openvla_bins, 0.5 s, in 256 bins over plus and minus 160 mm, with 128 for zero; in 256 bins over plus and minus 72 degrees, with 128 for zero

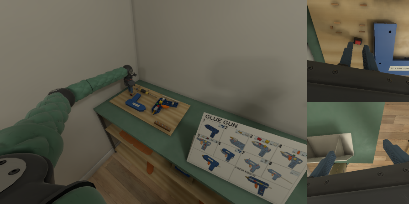R 725 59 408, 0 76 65, 94 22 -26, 110. L -215 -104 1076, 0 76 65, 69 47 -55, 23. Base. Head 20 40. Camera 1480, 0 -76 -65

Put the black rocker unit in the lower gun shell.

128 128 128 128 128 128 255 128 144 142 128 128 128 53 128 128 128 128 128
